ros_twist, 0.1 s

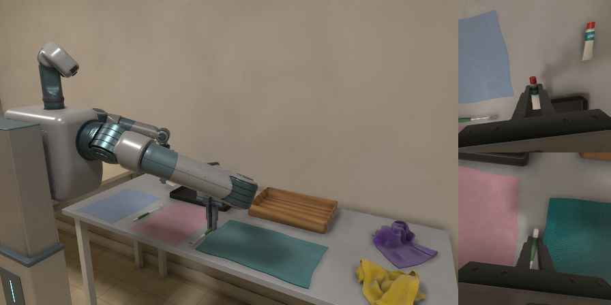R 459 -373 816, 0 0 -100, -6 -100 0, 14. L 693 72 867, 0 0 -100, 100 -2 0, 19. Base. Camera -642 -1046 1532, 85 45 -28, 47 -88 1

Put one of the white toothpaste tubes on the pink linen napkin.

right_twist: {linear: {x: 0.000, y: 0.000, z: 0.000}, angular: {x: 0.00, y: 0.00, z: 0.00}}
right_gripper: {position: 0.012}
left_twist: {linear: {x: -0.112, y: -0.165, z: 0.002}, angular: {x: 0.00, y: 0.00, z: 0.00}}
left_gripper: {position: 0.017}
cmd_vel: {linear: {x: 0.000, y: 0.000}, angular: {z: 0.00}}
